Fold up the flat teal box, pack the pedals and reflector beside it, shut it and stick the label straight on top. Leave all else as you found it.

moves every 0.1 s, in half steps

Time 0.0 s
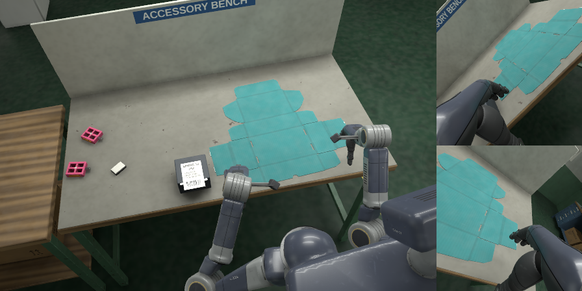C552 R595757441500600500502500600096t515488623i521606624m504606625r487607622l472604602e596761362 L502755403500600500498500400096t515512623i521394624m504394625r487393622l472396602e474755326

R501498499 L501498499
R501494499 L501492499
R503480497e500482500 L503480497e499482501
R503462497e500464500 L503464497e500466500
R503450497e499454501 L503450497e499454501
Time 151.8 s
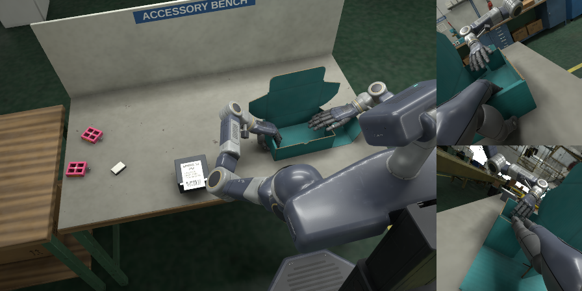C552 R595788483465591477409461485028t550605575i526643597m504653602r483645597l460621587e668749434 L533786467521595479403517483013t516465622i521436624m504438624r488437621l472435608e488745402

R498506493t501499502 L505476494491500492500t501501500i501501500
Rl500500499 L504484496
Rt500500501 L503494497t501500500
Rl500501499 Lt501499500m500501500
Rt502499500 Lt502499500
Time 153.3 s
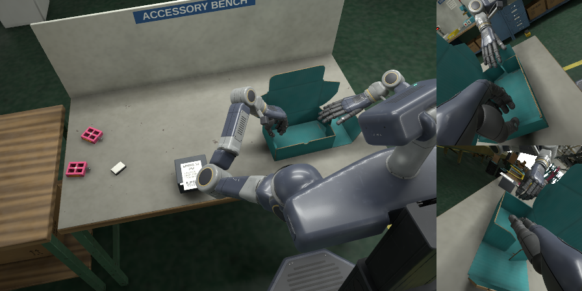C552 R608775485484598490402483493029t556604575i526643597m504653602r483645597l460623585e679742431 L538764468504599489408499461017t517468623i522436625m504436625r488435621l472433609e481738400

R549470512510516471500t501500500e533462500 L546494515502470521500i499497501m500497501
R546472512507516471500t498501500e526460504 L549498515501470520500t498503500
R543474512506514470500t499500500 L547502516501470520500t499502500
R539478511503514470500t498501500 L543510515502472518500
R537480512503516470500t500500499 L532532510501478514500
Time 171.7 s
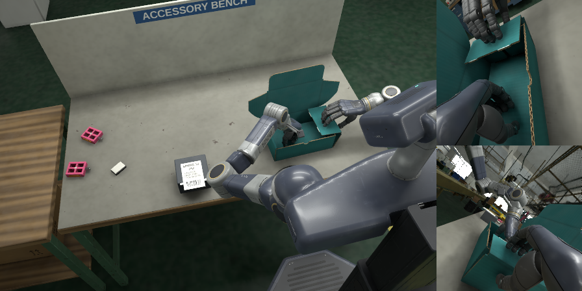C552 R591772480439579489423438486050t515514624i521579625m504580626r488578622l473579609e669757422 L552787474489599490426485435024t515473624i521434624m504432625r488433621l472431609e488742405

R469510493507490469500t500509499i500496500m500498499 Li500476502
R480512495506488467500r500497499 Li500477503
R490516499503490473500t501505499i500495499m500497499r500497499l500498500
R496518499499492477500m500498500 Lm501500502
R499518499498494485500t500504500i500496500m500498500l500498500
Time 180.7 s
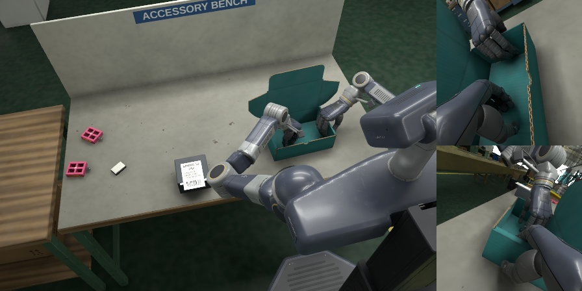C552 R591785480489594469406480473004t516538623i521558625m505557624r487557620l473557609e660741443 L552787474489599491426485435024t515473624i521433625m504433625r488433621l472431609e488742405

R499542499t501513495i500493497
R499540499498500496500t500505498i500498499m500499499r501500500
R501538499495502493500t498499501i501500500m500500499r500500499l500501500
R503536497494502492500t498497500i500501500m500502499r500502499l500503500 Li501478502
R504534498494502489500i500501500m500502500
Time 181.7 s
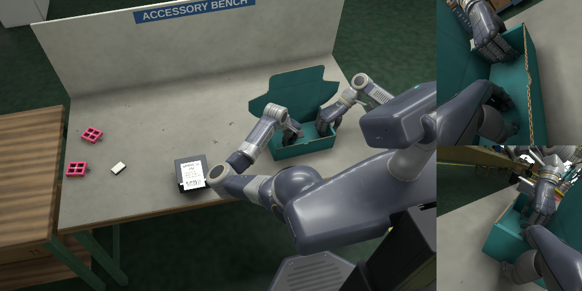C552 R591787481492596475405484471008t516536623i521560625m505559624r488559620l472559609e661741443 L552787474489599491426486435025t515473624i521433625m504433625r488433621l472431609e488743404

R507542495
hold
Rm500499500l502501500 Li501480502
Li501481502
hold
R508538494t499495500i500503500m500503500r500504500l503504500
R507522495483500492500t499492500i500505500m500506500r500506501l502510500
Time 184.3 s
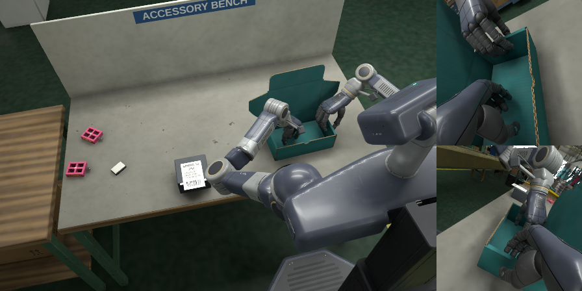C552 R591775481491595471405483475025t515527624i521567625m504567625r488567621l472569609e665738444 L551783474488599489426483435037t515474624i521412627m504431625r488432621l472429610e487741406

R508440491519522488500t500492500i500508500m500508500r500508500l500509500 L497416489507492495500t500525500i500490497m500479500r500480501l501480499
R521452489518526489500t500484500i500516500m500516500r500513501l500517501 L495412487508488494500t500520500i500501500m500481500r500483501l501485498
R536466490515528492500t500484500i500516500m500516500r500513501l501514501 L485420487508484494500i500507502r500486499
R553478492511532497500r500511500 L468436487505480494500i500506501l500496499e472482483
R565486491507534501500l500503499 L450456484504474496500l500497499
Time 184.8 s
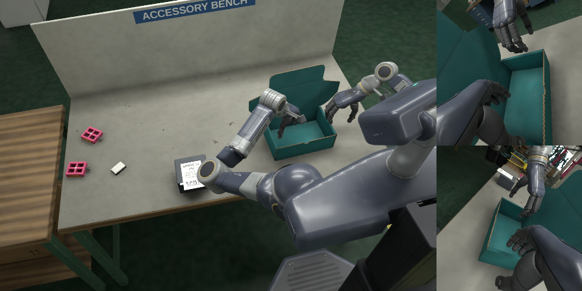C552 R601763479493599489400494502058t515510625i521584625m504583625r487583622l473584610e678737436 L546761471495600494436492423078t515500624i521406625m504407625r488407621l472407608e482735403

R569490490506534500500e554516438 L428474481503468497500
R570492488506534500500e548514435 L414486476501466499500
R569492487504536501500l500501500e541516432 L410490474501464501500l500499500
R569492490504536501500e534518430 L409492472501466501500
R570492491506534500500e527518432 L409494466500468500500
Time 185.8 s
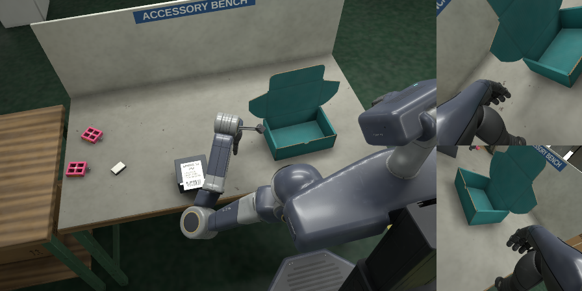C552 R637758475489599505421488560060t515509624i521584625m504584625r487585622l472587609e695746398 L499756453499600495486495401078t515500624i521407625m504407625r488406621l472405607e470740367

R570492488506534500500e500514441 L404500448501476501500
R553494492506526500500 L404500448500476503500
R525496496503512500500 L404498448499478501500
L403500449500478500500
R500500500499500499500 L404500451500478500500e509498451
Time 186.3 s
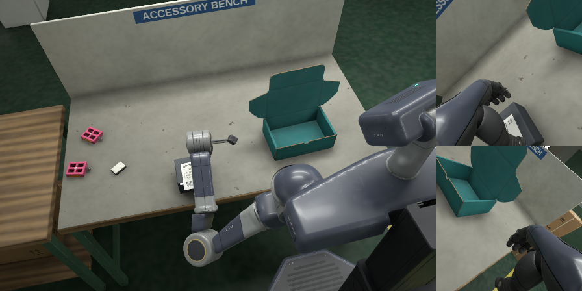C552 R648757474491599511433486573060t515509624i521584625m504584625r487585622l472587609e694749389 L470756438500600495510495401078t515500624i521407625m504407625r488406621l472405607e473743349

L403500449500476500500e506494454
R500500497500500500500 L404498448501476501500e507494463
L404498448501478501500e507494469
L404498448500478500500e504492474
L404498448500476500500e500490479
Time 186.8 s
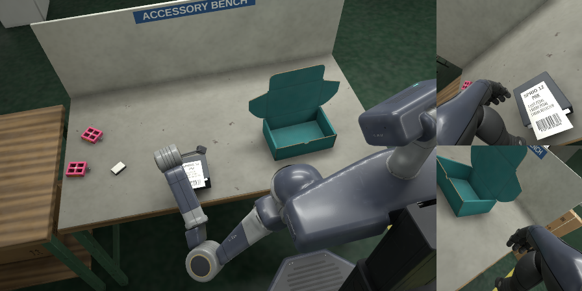C552 R648757474491599510434486573060t515509624i521584625m504584625r487585622l472587609e694749389 L444756424501600496531496405078t515500624i521407625m504407625r488406621l472405607e475741339

L406500449500476503500e498488482
L406498449500478503500e497486486
L406498449500478500500e494484492
L404498448500476500500e491480495
L404500448501476501500e489478498
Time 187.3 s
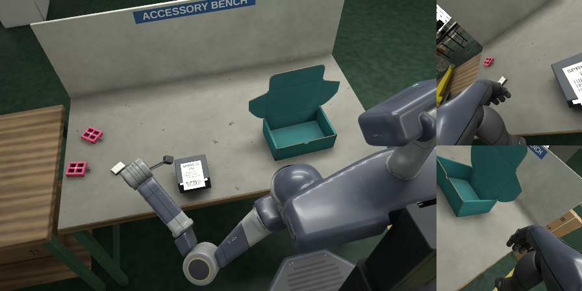C552 R648757474491599510434486573060t515509624i521584625m504584625r487585622l472587609e694749389 L417756411502600496551496414078t515500624i521407625m504407625r488406621l472405607e473737336

L404498448501478501500e486476501
L406498449501478501500e483474506
L427498461500482503500
L468498482
L496498496
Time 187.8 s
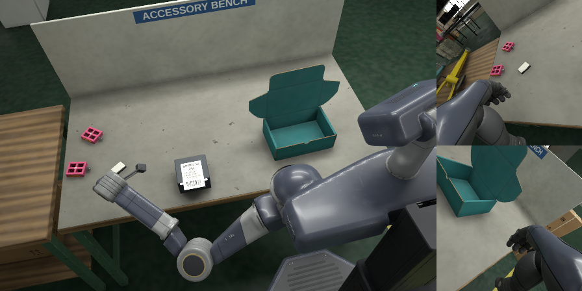C552 R648757474491599510434486573060t515509624i521584625m504584625r487585622l472587609e694749389 L399756402502600497563497422078t515500624i521407625m504407625r488406621l472405607e470732337

hold
L503498500500500500500
hold
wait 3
R504498498 L503498497
hold
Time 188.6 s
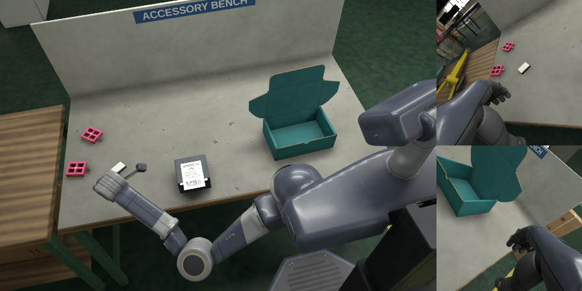C552 R648757474491599510434486573060t515509624i521584625m504584625r487585622l472587609e694749389 L399756402502600497563497422078t515500624i521407625m504407625r488406621l472405607e470732337

R503498497
hold
hold
R546506491491500492500 L526502540500514500500
R593510482482500484500 L549504583501528501500
R611512479476500481500e535454491 L560506601501534501500
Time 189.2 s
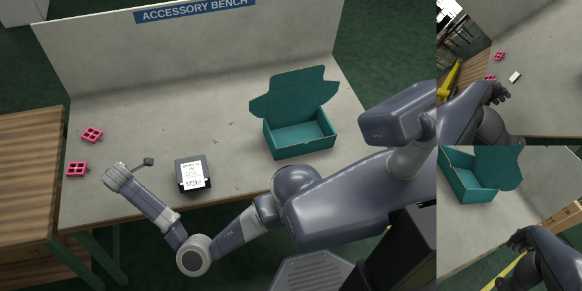C552 R661758471499600502433498574060t515509625i521584625m504584625r487585622l472587609e697745388 L406757413501600497552497415078t515500624i521407625m504407625r488406621l472405607e469733341

R603512482478500483500e532454494 L558506596503534500500
R563506487487500488500 L557508595501534499500
R521500492 L557508595503532500500e488496549
L555508597501532501500e490494550
L555506597501534501500e490494559
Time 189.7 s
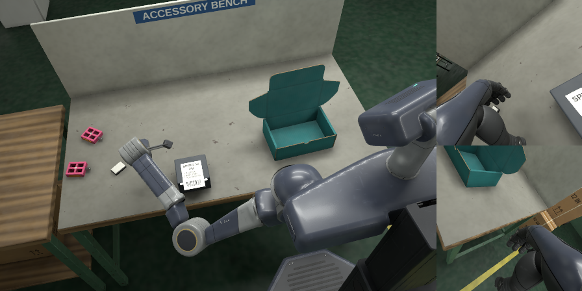C552 R672759469506600493433509574060t515509625i521584625m504584625r487585622l472587609e701739387 L420759437500600498526498403078t515500624i521407625m504407625r488406621l472405607e466733354

L557506595503534500500e492492566
L557506595503532500500e495490568
L557506595503532500500
L555508597503534500500
L554506595503534500500
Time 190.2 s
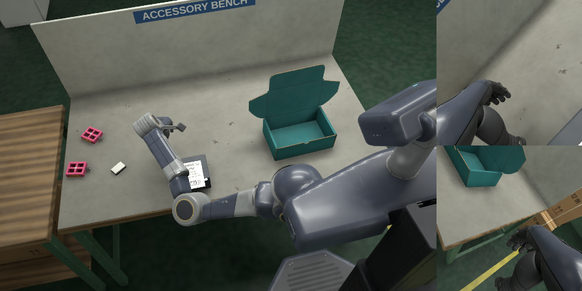C552 R672759469506600493433509574060t515509625i521584625m504584625r487585622l472587609e701739387 L436762467500600500491500400078t515500624i521407625m504407625r488406621l472405607e465730373

L552506588501530501500
L534502555501518501500
hold
hold
hold
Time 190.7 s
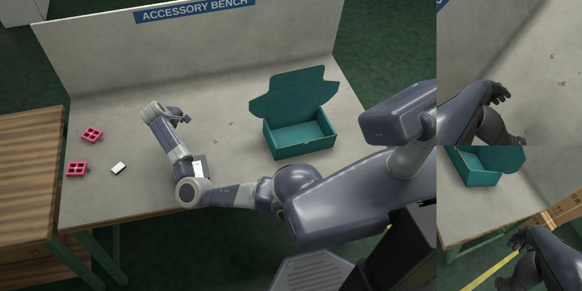C552 R672759469506600493433509574060t515509625i521584625m504584625r487585622l472587609e701739387 L442762477500600500479500402078t515500624i521407625m504407625r488406621l472405607e467727385

L500500497
hold
R501500501 L501502499
R500500500
hold
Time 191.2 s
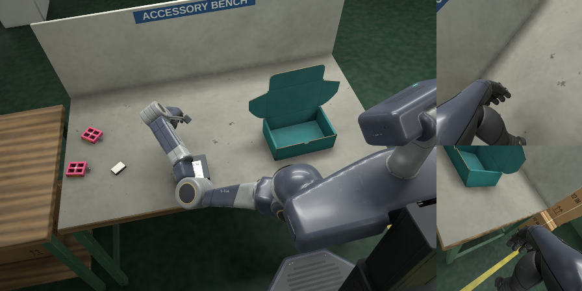C552 R672759469506600493433509574060t515509625i521584625m504584625r487585622l472587609e701739387 L442763477500600500480500402078t515500624i521407625m504407625r488406621l472405607e467728384

L499498499
hold
hold
B500502500
B500507498
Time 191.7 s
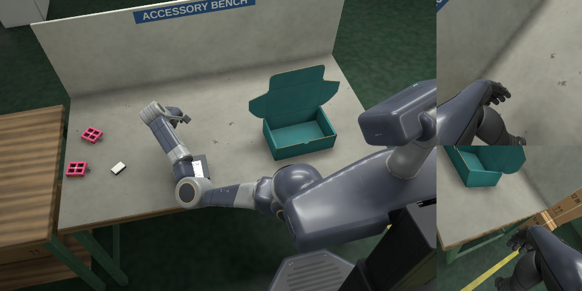C552 R672759469505600493433509574060t515509625i521584625m504584625r487585622l472587609e701739387 L442763477500600500480500402078t515500624i521407625m504407625r488406621l472405607e467727385

B499515495
B499523493
L494502495 B499531492
B499538490
B498544487
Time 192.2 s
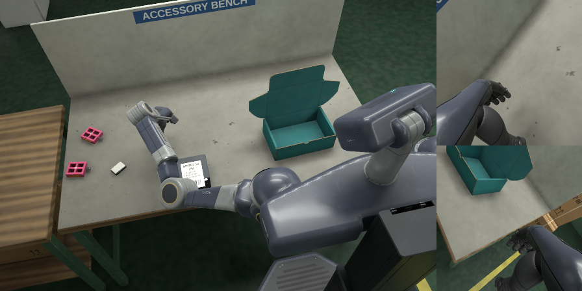C552 R662759463505600493435509576060t515509625i521584625m504584625r487585622l472587609e689739381 L432763477499600500477500403078t515500624i521407625m504407625r488406621l472405607e455728384

B498550485
B498555484
B498559483
B498563482
B498567481
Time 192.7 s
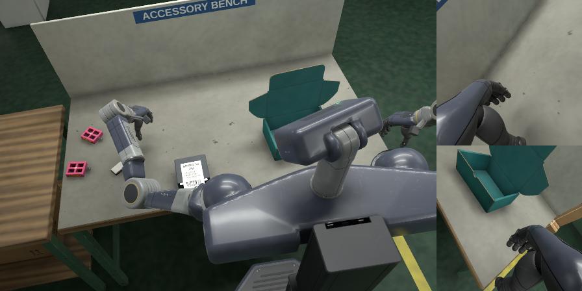C552 R639759451505600493440509580060t515509625i521584625m504584625r487585622l472587609e660739367 L410763480500600500471500404078t515500624i521407625m504407625r488406621l472405607e427728386

B498569481
B498570480
B498571480
B498570480
B498569481
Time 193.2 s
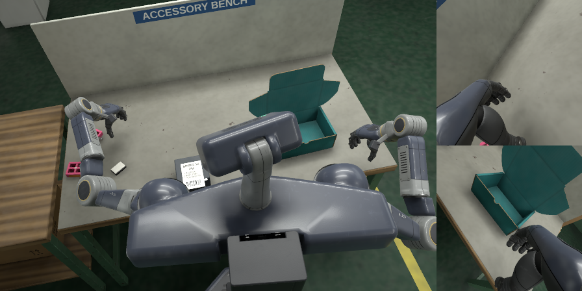C552 R605759438504600493447509584060t515509625i521584625m504584625r487585622l472587609e624739353 L380763485500600500463500407078t515500624i521407625m504407625r488406621l472405607e393727389

B498567481
B498564482
B498559483
B498555484
B498549485
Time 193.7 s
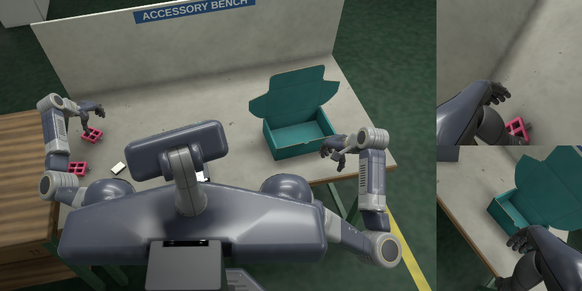C552 R578759429504600492453509588060t515509625i521584625m504584625r487585622l472587609e591739343 L356763491500600500457500410078t515500624i521407625m504407625r488406621l472405607e362727395

B499543487
B499537490
B499531492
B499523494
B499515496
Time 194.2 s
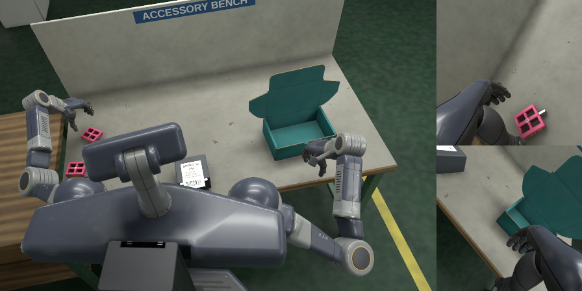C552 R565759425504600492455509589060t515509625i521584625m504584625r487585622l472587609e572739339 L345763494500600500454500411078t515500624i521407625m504407625r488406621l472405607e345728399

B499507498
hold
hold
hold
hold
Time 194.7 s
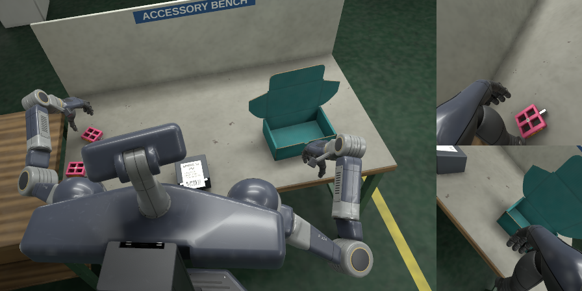C552 R564759425503600492456509589060t515509625i521584625m504584625r487585622l472587609e570739338 L345763495500600500454500411078t515500624i521407625m504407625r488406621l472405607e344728399

hold
L500532500
L503564503500498500500
L505576507
L503570506t500499500
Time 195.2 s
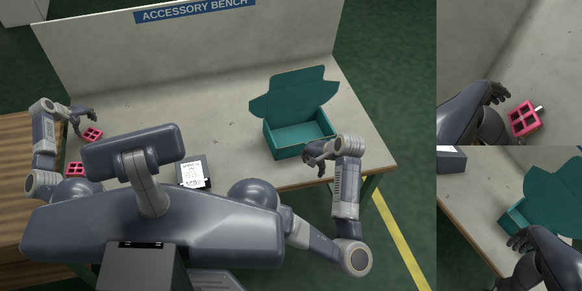C552 R564759425504600492456509589060t515509625i521584625m504584625r487585622l472587609e570739338 L345776496500600500455500411078t515500624i521407625m504407625r488406621l472405607e347732399

L503560503
L500550500500498500500t500495500i500505500m500504500r500505500l500501501
L501540499t500494500i500506500m500505500r500506500l500502501
L500532497i500506500m500505500r500506500l500503501
L500516497t500495500i500506500m500505500r500506500l500505502
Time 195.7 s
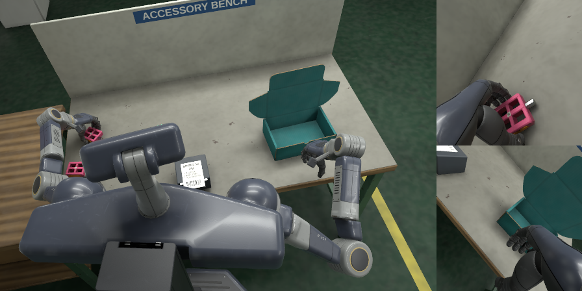C552 R564759425504600492456509589060t515509625i521584625m504584625r487585622l472587609e570739338 L345788496500600500455500410067t515494624i521413625m504412625r488412621l473408608e350737400

Lt500495500i500506500m500505500r500505500
Lt500495500i500506500m500505500r500505500l500507501
Lt500495500i500505500m500505500r500505500l500504500
L500498500t499500500i500500501m500505500r500505500l500503500
Li500499500m500505500r500499500l500503500
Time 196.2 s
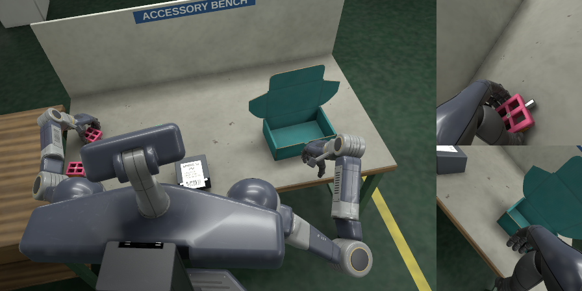C552 R564759425504600492456509589060t515509625i521584625m504584625r487585622l472587609e570739338 L345788496500600500455500410060t515493624i521417626m504418625r488419621l472415609e350737400

Lt500484499i500508499m500503499r500501500l500506500
Lt502467495i499517498m500506499r500503500
L500498497t504455489i499522496m501509498r500505500
Lt503458489m501511498r500506500
Lt503458488i500525495m501513497l500502500
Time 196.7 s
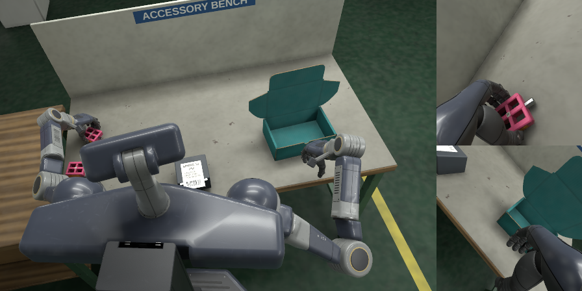C552 R564759425504600492456509589060t515509625i521584625m504584625r487585622l472587609e570739338 L345788496500600500455500410056t516489624i521418625m504418625r488418622l472421609e350737400

Lt502458488
R500498497
R501498496
L500496497
hold
L500498497
hold
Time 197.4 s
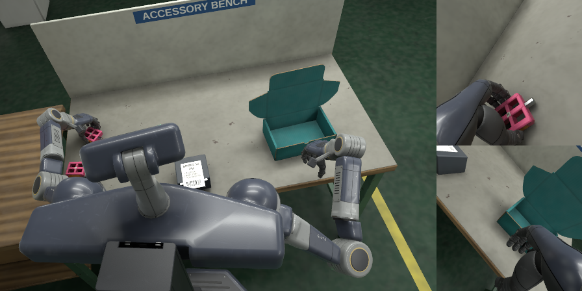C552 R564759425504600492456509589060t515509625i521584625m504584625r487585622l472587609e570739338 L345788496500600500455500410055t516488625i521418625m504418625r488418622l472422609e350737400

L501480499e491488498
L501448499
L498426490
L500424479
L498430460
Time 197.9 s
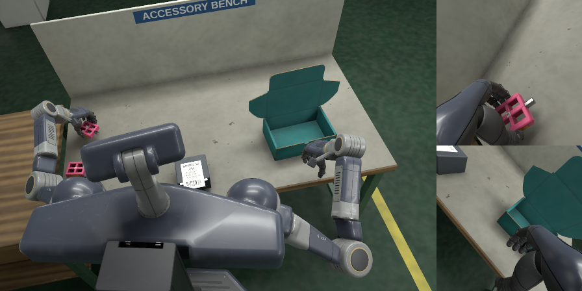C552 R564759425504600492456509589060t515509625i521584625m504584625r487585622l472587609e570739338 L345777495500600500455500410055t516488625i521418625m504418625r488418622l472422609e346733397

L496438442t500458488r501507499
L494444427e472506442
L495448420e473506438
L497460435e482504451
L500480467
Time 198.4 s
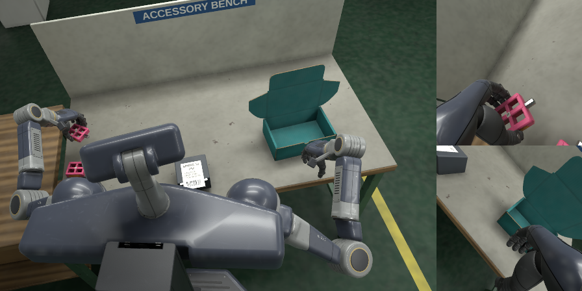C552 R564759424504600492456509589060t515509625i521584625m504584625r487585622l472587609e570739338 L344761478499600500456500410055t516489625i521418625m504418625r488418622l472422609e339735383

hold
hold
hold
hold
hold
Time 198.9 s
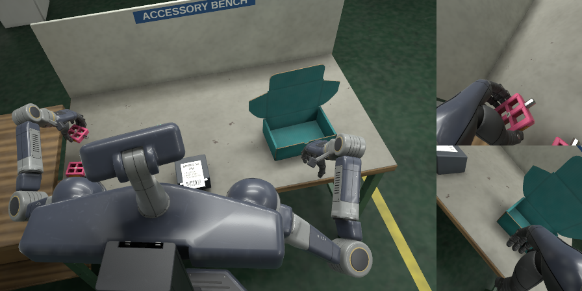C552 R564759425504600492456509589060t515509625i521584625m504584625r487585622l472587609e570739338 L344760476500600500455500410055t516489625i521418625m504418625r488418622l472422609e339735382

R500498497
R500498497
hold
hold
B501497500
B503488500
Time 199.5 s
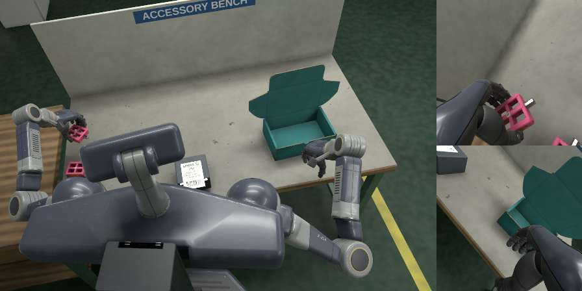C552 R564759424504600492456509589060t515509625i521584625m504584625r487585622l472587609e570739338 L344760476500600500455500410055t516489625i521418625m504418625r488418622l472422609e339735383

B507475499
B510462499
B513452499
B515445499
B516441499
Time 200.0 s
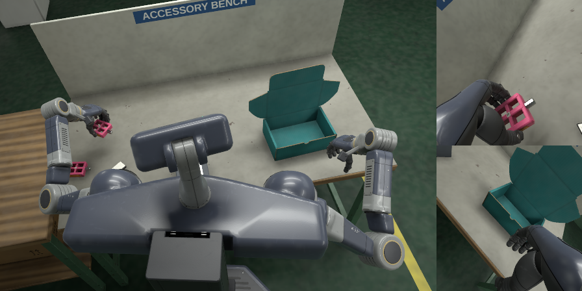C552 R586759429504600492456509589060t515509625i521584625m504584625r487585622l472587609e592739342 L367760481500600500455500411055t516489625i521418625m504418625r488418622l472422609e361735388

B515440499
B515443499
B514448499
B512456499
B509467499
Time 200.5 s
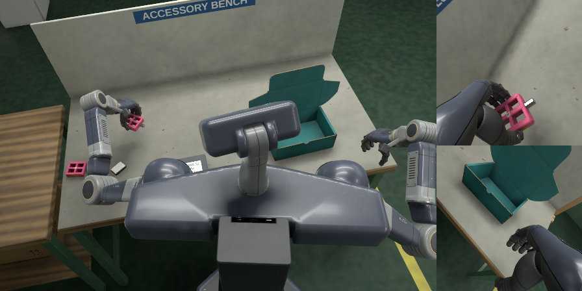C552 R619759435503600492456509589060t515509625i521584625m504584625r487585622l472587609e622739348 L400760488499600500455499411055t516489625i521418625m504418625r488418622l472422609e391735394

B506479500
hold
hold
L494500497501500499500
hold
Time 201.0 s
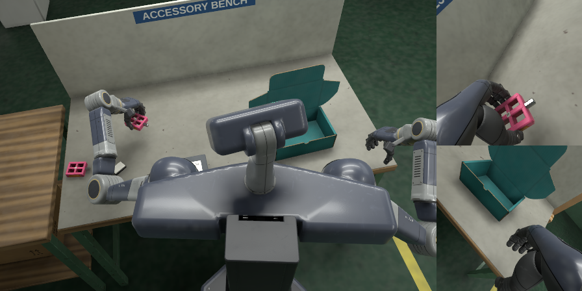C552 R621759435504600492456509589060t515509625i521584625m504584625r487585622l472587609e627739349 L401760488500600500455500411055t516489625i521418625m504418625r488418622l472422609e397735395

hold
hold
L503498497
hold
hold
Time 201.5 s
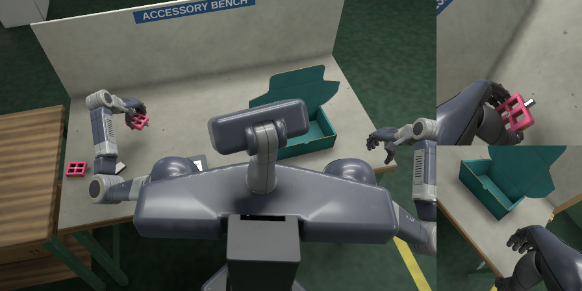C552 R622759435504600492456509589060t515509625i521584625m504584625r487585622l472587609e627739349 L402760488500600500455500411055t516489625i521418625m504418625r488418622l472422609e397735395

hold
L546498485500496500500
L594498472500494500500
L612496464500492500500e512532478
L610496465500492500500e513528485
